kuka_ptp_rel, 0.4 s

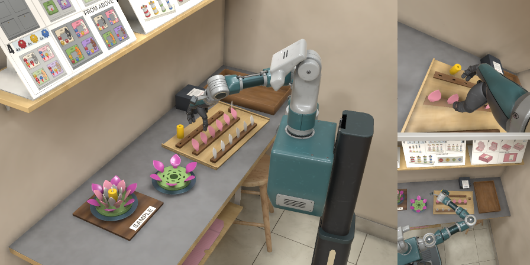R joints 90 87 -96 118 55 -72 72, 472 -395 103, -3 4 -100, 83 -55 -5, 67, tips 15 5 124, 24 87 125, 6 87 125, -10 40 66, -22 39 59. Torso joints 651. Base. Camera -10 1113 1125, 25 -79 -56, -95 -30 0

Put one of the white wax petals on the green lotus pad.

PTP_REL {A1 1.78, A2 12.46, A3 -0.22, A4 11.91, A5 6.92, A6 2.95, A7 -15.40}
GRIP(31.2)
SET_thumb({thumb_x -0.1, thumb_y 13.4, thumb_z -0.3})
SET_index({index_x 0.0, index_y -15.4, index_z -0.2})
SET_middle({middle_x 0.0, middle_y -14.8, middle_z 0.1})
SET_torso({t1 -5.6})
